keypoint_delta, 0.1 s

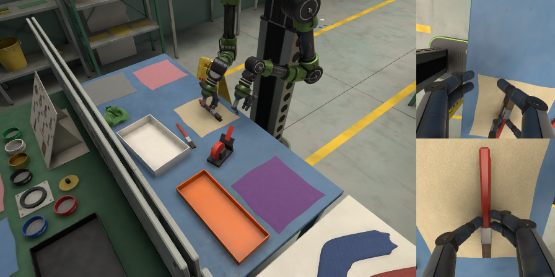R -20 910 1111, 0 100 0, 77 0 63, 11, tips 0 -13 145, 12 14 146, -12 16 146. L 142 867 1036, 0 100 0, -76 0 -65, 39, tips 0 29 145, 12 -28 146, -12 -28 146. Base. Camera 944, -2 72 69, 100 3 0

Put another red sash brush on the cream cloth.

R500502500509501507492501493t500514494i500490497m500489496 L500500500i500501500m500500500 B500500500
